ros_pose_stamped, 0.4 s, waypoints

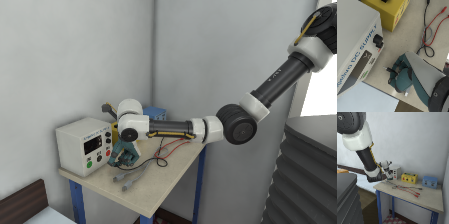R 566 -360 28, 53 18 -83, -54 -68 -50, 0, tips 18 36 106, 19 56 108, 6 45 63, -10 43 56, -22 42 51. Camera 545 250 442, -24 -91 -33, -97 24 4
pose: {position: {x: 0.5661, y: -0.3599, z: 0.0284}, orientation: {x: -0.889, y: 0.352, z: -0.221, w: 0.191}}
gripper: {position: 0.0000}
thumb: {thumb_x: 0.0175, thumb_y: 0.0362, thumb_z: 0.1056}
index: {index_x: 0.0187, index_y: 0.0564, index_z: 0.1079}
middle: {middle_x: 0.0064, middle_y: 0.0453, middle_z: 0.0627}
ring: {ring_x: -0.0100, ring_y: 0.0428, ring_z: 0.0556}
little: {little_x: -0.0219, little_y: 0.0421, little_z: 0.0510}

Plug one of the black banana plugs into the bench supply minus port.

pose: {position: {x: 0.5710, y: -0.3661, z: 0.0287}, orientation: {x: -0.889, y: 0.352, z: -0.223, w: 0.191}}
thumb: {thumb_x: 0.0197, thumb_y: 0.0529, thumb_z: 0.0959}
index: {index_x: 0.0228, index_y: 0.0384, index_z: 0.0949}
middle: {middle_x: 0.0065, middle_y: 0.0454, middle_z: 0.0628}
ring: {ring_x: -0.0101, ring_y: 0.0431, ring_z: 0.0554}
little: {little_x: -0.0216, little_y: 0.0421, little_z: 0.0510}
